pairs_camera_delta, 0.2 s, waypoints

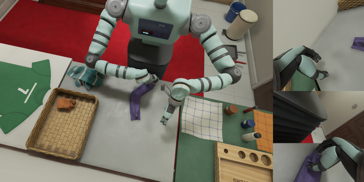R 94 -55 991, -7 42 90, 88 -40 26, 46, tips 12 10 105, 18 68 105, 3 68 105. L 148 138 797, -6 42 90, 34 -84 42, 40, tips 12 -13 105, 18 -65 106, 3 -66 106. Base. Camera 883, 6 -42 -91

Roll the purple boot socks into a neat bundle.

R: position x=-2 y=+2 z=+2 rotation rx=+0.0 ry=+0.1 rz=+0.0 grip=-10 thumb thumb_x=+0 thumb_y=+6 thumb_z=+0 index index_x=+0 index_y=-5 index_z=+0 middle middle_x=+0 middle_y=-5 middle_z=+0 | L: position x=+0 y=+0 z=+0 grip=+1 thumb thumb_x=+0 thumb_y=+0 thumb_z=+0 index index_x=+0 index_y=+0 index_z=+0 middle middle_x=+0 middle_y=+0 middle_z=+0 | base forward=+0 left=+0 turn_left=+0.0
